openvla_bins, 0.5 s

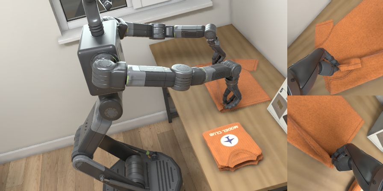R 419 43 1743, -45 77 44, 87 29 39, 0, tips 18 49 121, 24 60 126, 4 53 124, -12 51 122, -28 52 109. L 426 -181 2020, -27 81 52, -95 -13 -29, 0, tips 15 -40 124, 22 -50 126, 8 -50 126, -12 -47 122, -28 -49 109. Base. Camera 1174, -19 -79 -59

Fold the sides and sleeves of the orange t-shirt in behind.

128 128 128 128 128 128 0 128 128 128 128 128 128 128 128 128 128 128 128 128 128 128 97 103 104 133 141 111 0 128 128 128 128 128 128 128 128 128 128 128 128 128 128 128 128 128 128
